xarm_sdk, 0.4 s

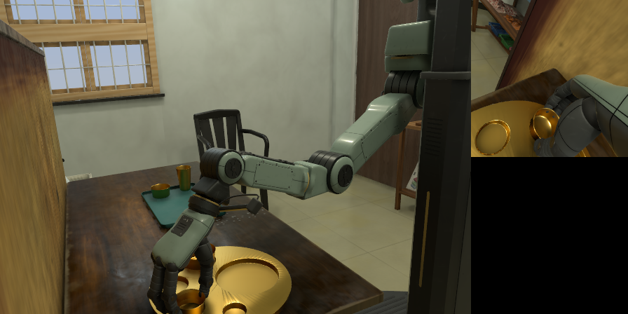R -153 785 756, 0 0 -100, -37 93 0, 50, tips 20 20 149, 31 90 150, 8 88 150, -13 51 67. Base. Camera -744 913 1185, 90 -36 -25, -39 -92 -5
arm.set_servo_cartesian([-153.0, 785.1, 755.9, 179.9, -0.1, -158.5])
arm.set_gripper_position(367)
arm.move_thumb(19.9, 20.2, 148.8)
arm.move_index(30.6, 89.7, 150.3)
arm.move_middle(8.2, 88.4, 149.6)
arm.move_ring(-13.5, 51.4, 67.4)
base.move(0.0, 0.0, 0.0)

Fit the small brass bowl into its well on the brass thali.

arm.set_servo_cartesian([-153.1, 785.1, 756.3, 179.8, -0.1, -158.5])
arm.set_gripper_position(389)
arm.move_thumb(19.7, 18.1, 148.9)
arm.move_index(30.6, 90.7, 150.2)
arm.move_middle(8.2, 89.4, 149.6)
arm.move_ring(-13.4, 50.6, 67.8)
base.move(-0.2, 0.0, 0.0)
